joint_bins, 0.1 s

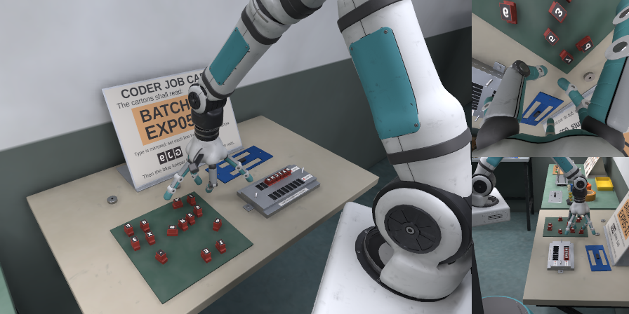R joints 22 29 113 -1 37 21, 516 -183 60, 1 -2 -100, 74 -67 2, 92, tips 0 -22 146, 112 -36 129, 13 18 149, -69 95 129, -112 -36 129. Torso joints 701. Camera 174 427 604, 33 -77 -55, -90 -43 6

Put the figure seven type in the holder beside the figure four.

125 132 125 128 128 130 148 128 128 128 128 128 128 128 128 128 128 128 128 128 128 128 128
